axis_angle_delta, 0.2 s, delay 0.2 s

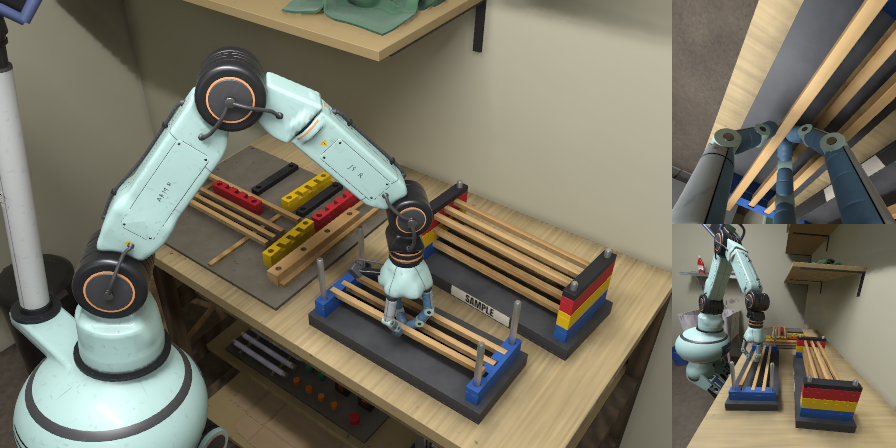R 315 -334 80, -7 -4 -100, 100 4 -7, 9, tips 0 -17 147, 7 7 145, -9 7 144. Base. Camera -426 -884 1033, 57 55 -61, 67 -74 -4

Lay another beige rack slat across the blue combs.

position: 0.4 -0.1 -0.5; rotation: 1.00 0.06 0.00 3.6; gripper: 0.0; thumb: 0.0 0.7 -0.3; index: -0.2 -0.6 -0.2; middle: 0.2 -0.4 -0.1
base: 0.0 0.0 0.0
